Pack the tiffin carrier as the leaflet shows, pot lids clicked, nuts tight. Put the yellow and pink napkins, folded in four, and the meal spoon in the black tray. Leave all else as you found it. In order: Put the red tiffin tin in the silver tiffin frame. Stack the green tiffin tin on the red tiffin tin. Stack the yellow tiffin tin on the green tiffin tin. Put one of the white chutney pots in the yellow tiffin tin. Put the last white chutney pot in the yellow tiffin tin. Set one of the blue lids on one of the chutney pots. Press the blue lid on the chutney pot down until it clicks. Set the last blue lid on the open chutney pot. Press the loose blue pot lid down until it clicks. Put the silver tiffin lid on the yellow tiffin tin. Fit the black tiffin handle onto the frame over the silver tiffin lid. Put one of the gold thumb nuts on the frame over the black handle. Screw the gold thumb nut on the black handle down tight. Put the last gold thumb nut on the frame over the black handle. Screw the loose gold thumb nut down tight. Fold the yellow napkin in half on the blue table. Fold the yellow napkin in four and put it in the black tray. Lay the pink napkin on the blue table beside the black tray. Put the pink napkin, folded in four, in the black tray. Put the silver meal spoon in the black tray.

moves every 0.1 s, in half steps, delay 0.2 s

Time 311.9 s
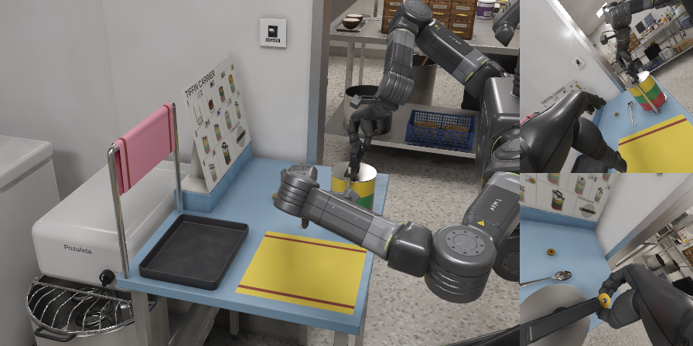C527 R568654601500600500466500594019t514528625i524561625m507563625r490541556l478541551e603578646 L525651520506586550490550414096t515512623i521394624m504394625r487393622l472396602e579629432

hold
hold
R503498503t502514496i499494498m499494498
Rt501505499i500498499m500498499
Rt500499500i500501500m500501500
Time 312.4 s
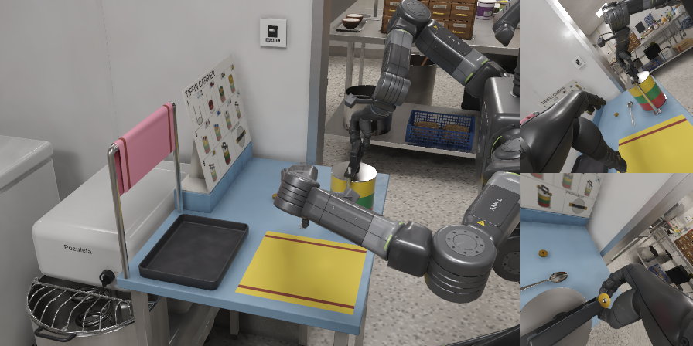C527 R568654602500600500469500595019t515528625i524561625m507563625r490543556l478542551e603579646 L525651520506586550490550414096t515512623i521394624m504394625r487393622l472396602e579629432

Rt500499500i500501500
Rt500499500i500502500m500502500
Rt500498500i500503500m500503500
Rt499497500i500504500m500504500
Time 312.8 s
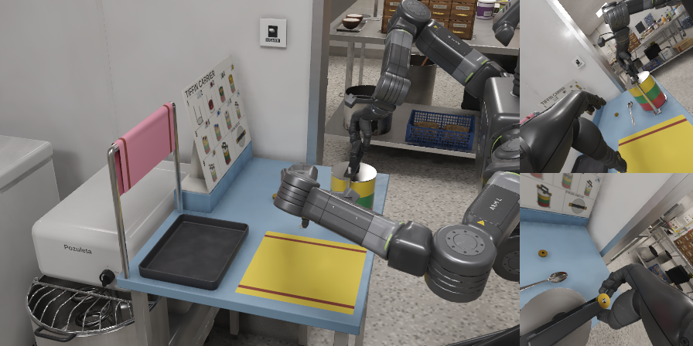C527 R568654602500600500469500595023t515525625i524563626m507564625r490543556l478542551e603578646 L525651521506586550490550414096t515512623i521394624m504394625r487393622l472396602e579629432

Rt499497499
Rt500499500i500503500r500499501l500499501
Rt500501500i500502500r500499502l501497503
R503498501500494500500r500498506l500499504e504494500
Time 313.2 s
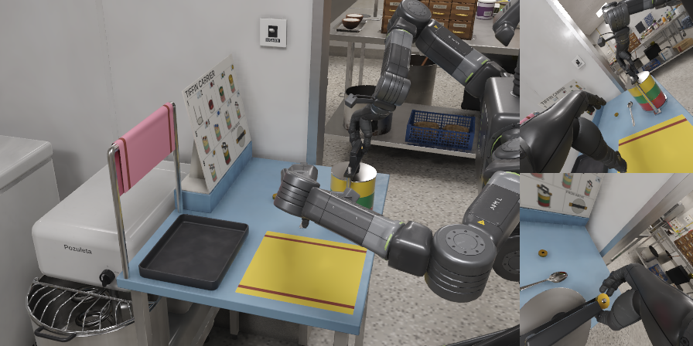C527 R568654602500600500468500595030t515523624i524567626m507568625r490543556l478542551e603578646 L525651521506586550490550414096t515512623i521394624m504394625r487393622l472396602e579629432

R503498501500460500500t500502500r500499504l501498504e519494520
R501498502500424500500r500497504l501499506
R503498501498400501500r500498503l501499504
R503500501498390501500r500499503e573524585
